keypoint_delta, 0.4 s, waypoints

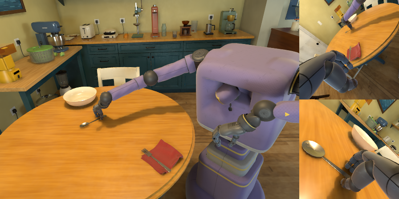R -350 683 1009, -3 100 3, -66 -4 75, 28, tips 17 19 106, 26 62 107, 7 62 107. L 276 524 561, 0 100 0, 95 -1 -30, 28, tips 17 -18 105, 26 -62 106, 7 -62 106. Camera 699, -2 49 87, 100 4 0

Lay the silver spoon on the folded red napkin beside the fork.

R500501500491499513510500491t500506500i500491500m500491500 L500500500495500501503500499t500500500i500500500m500500500
